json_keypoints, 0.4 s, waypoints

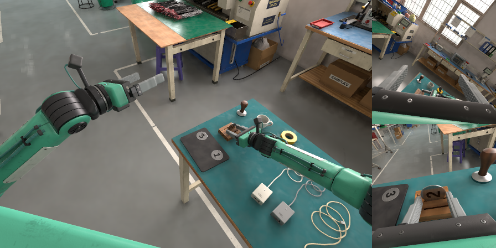R 765 -77 39, 64 64 -41, 71 -71 1, 52. L 537 216 447, 85 -53 -7, -46 -80 39, 110. Camera 132 18 752, 65 14 -75, 21 -98 0
{"right": {"points": [688.0, -154.7, 89.0, 739.9, -52.1, 39.3, 790.8, -102.8, 39.7]}, "left": {"points": [435.5, 279.7, 455.3, 507.0, 164.6, 472.0, 567.2, 268.1, 421.4]}}

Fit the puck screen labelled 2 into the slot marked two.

{"right": {"points": [690.8, -153.8, 92.8, 740.6, -52.5, 39.0, 791.1, -102.0, 39.1]}, "left": {"points": [435.6, 279.8, 455.1, 507.0, 164.7, 471.9, 567.3, 268.2, 421.4]}}
